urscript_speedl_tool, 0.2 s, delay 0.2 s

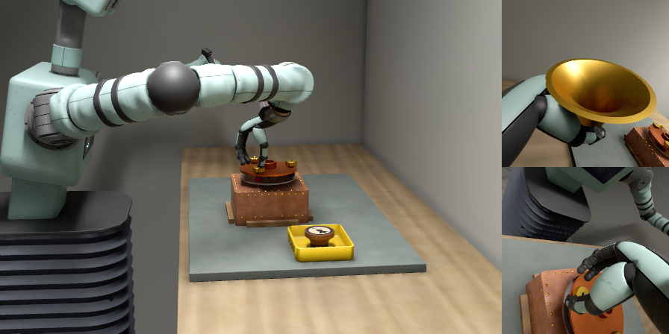R 2 367 1487, 0 100 0, -71 0 70, 33, tips 12 16 104, 20 62 105, 5 62 105. L -22 285 1970, 9 31 -95, -100 0 -9, 27, tips 13 -19 105, 20 -58 105, 5 -60 105. Base. Camera 1363, 0 25 97, 100 1 0

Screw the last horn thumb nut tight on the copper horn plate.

speedl(in_tool([-0.030, 0.000, 0.009, 0.29, 0.82, -0.92]), a=5) # right
rq_move(152) # right
set_thumb([0.000, 0.000, 0.000]) # right
set_index([0.000, 0.000, 0.000]) # right
set_middle([0.000, 0.000, 0.000]) # right
speedl(in_tool([0.005, 0.003, 0.005, 0.00, 0.00, 0.00]), a=5) # left
rq_move(216) # left
set_thumb([0.000, 0.000, 0.000]) # left
set_index([0.000, 0.000, 0.000]) # left
set_middle([0.000, 0.000, 0.000]) # left
set_base([0.000, 0.000, 0.00])
